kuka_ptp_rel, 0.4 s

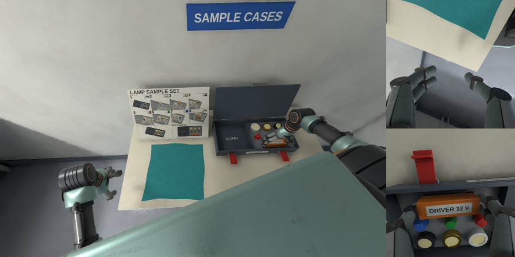R joints -16 57 78 62 -67 -84, 328 -579 62, 1 3 -100, 30 95 3, 105, tips 0 -64 145, 12 58 147, -12 58 147. L joints -12 3 119 3 -99 2, 381 247 126, 15 0 -99, -99 0 -15, 53, tips 0 36 146, 12 -35 146, -12 -35 146. Torso joints 860. Base. Head -20 57. Camera 117 -26 808, 51 -18 -84, -34 -94 0

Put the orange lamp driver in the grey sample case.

R: PTP_REL {A1 -0.59, A2 0.17, A3 0.39, A4 0.06, A5 1.25, A6 -0.69}
R: GRIP(90.1)
L: PTP_REL {A1 -0.09, A2 0.09, A3 0.09, A4 0.10, A5 0.03, A6 0.05}
L: GRIP(54.0)
